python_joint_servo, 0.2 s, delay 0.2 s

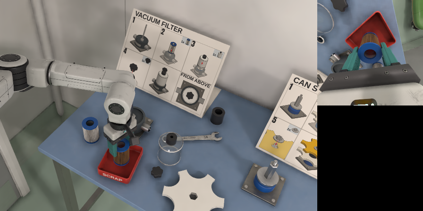R joints -32 72 93 100 -72 -91 -143, 741 -164 102, 0 0 -100, -96 27 0, 55. Torso joints 498. Camera 185 -575 1065, 60 31 -74, 51 -86 6
arm.servo_j([-0.552, 1.263, 1.620, 1.749, -1.260, -1.580, -2.500])
arm.gripper.move(0.055)
torso.move(0.498)

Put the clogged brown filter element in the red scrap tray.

arm.servo_j([-0.554, 1.238, 1.659, 1.727, -1.229, -1.541, -2.490])
arm.gripper.move(0.068)
